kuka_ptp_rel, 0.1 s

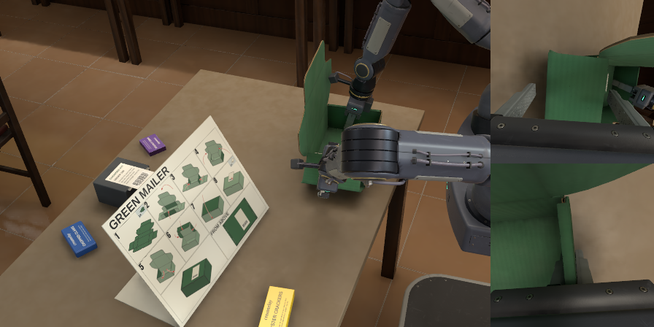R joints -2 53 -23 107 11 4 -23, 477 -277 18, 23 -1 -97, 0 -100 1, 10. L joints 25 60 30 110 -24 3 15, 480 26 81, 26 -66 -71, 0 -73 68, 110. Torso joints 569. Base. Camera 229 1168 1093, 30 -71 -64, -94 -32 -8

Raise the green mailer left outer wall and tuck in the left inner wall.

R: GRIP(8.8)
L: PTP_REL {A1 -1.23, A2 -0.70, A3 -0.21, A4 0.25, A5 0.65, A6 -0.15, A7 0.69}
